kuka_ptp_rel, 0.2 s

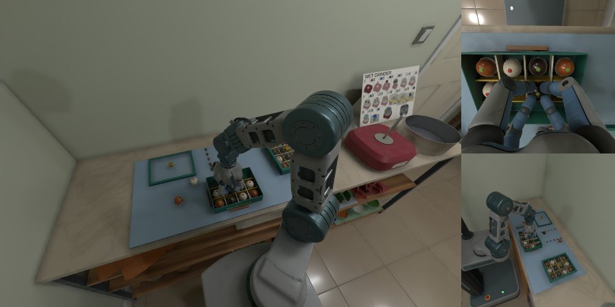R joints 49 -81 8 128 0 43 -14, 420 29 54, 0 0 -100, 69 72 0, 20, tips 0 -20 156, 18 0 156, 0 19 156, -19 0 156. Torso joints 513. Base. Camera 16 140 705, 66 -20 -73, -29 -96 0

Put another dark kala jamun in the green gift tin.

PTP_REL {A1 -0.10, A2 0.14, A3 0.16, A4 -0.20, A5 0.00, A6 0.05, A7 -0.03}
GRIP(16.3)
SET_thumb({thumb_x 0.0, thumb_y 1.4, thumb_z -0.6})
SET_index({index_x -1.6, index_y 0.0, index_z -0.2})
SET_middle({middle_x 0.0, middle_y -1.9, middle_z -0.3})
SET_ring({ring_x 1.5, ring_y 0.0, ring_z -0.2})
